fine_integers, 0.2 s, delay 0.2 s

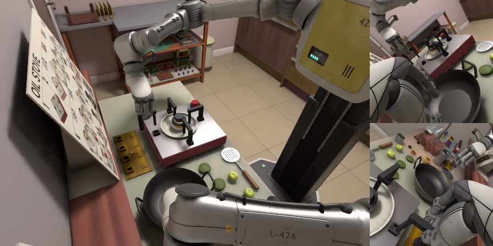R 662 -241 174, 11 0 -99, 0 100 0, 7, tips 17 38 134, 26 61 136, 8 61 136, -11 46 60. L 693 136 158, -6 -19 -98, 26 94 -20, 26, tips 15 -30 134, 26 -72 136, 7 -72 135, -11 -43 71. Base. Camera 799 350 699, -32 -64 -69, -90 44 1
66230,-24080,17414,7,30343,-47,657,1651,3825,13428,2561,6097,13553,781,6106,13567,-1082,4619,5980,69304,13556,15816,-4201,-30636,3086,2594,1513,-2966,13406,2560,-7175,13590,680,-7184,13548,-1101,-4342,7098,0,0,0

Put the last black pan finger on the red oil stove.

61072,-22949,17527,145,30387,75,0,1851,5918,12710,2351,5095,13141,613,5091,13040,-1079,4596,6017,69292,13559,15821,-4199,-30643,3077,2633,1546,-2969,13409,2562,-7254,13595,679,-7188,13545,-1106,-4396,7054,1,3,3
